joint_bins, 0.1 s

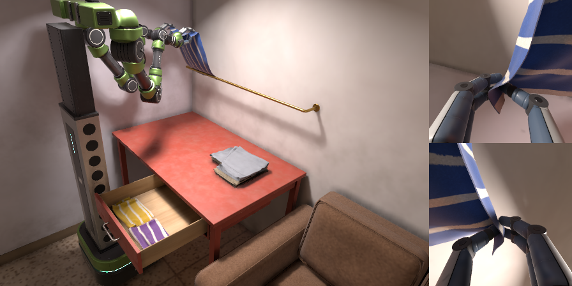R joints -39 33 121 -37 -91 16, 645 37 1479, 95 -2 33, -33 1 95, 0, tips 0 -4 141, 12 5 144, -12 5 145. L joints 8 27 137 8 -95 -3, 649 261 1478, 95 -2 33, 33 0 -95, 0, tips 0 3 141, 12 -5 144, -12 -6 145. Torso joints 730. Base. Camera -534 -1519 1747, 59 65 -47, 76 -65 4

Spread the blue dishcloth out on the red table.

128 128 128 128 128 128 0 128 128 128 128 128 128 128 128 128 128 128 128 128 128 128 0 128 128 128 128 128 128 128 128 128 135 128 128 128
